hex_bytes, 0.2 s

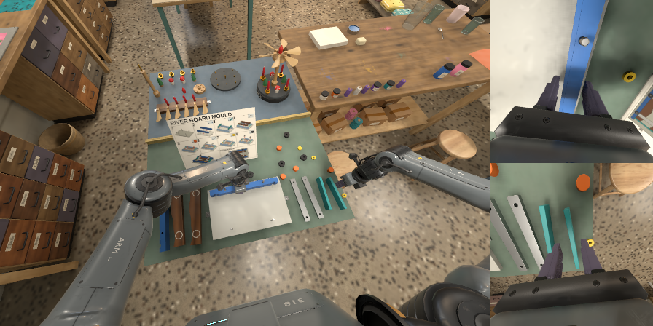R 476 770 217, 0 100 0, 96 0 28, 36. L -28 834 215, 0 100 0, -21 0 98, 44. Base. Head -12 67. Camera 1707, 0 92 39, 100 0 0

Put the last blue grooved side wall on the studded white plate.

8008008008008008009EF81B7F971B80080080088A800800800800800
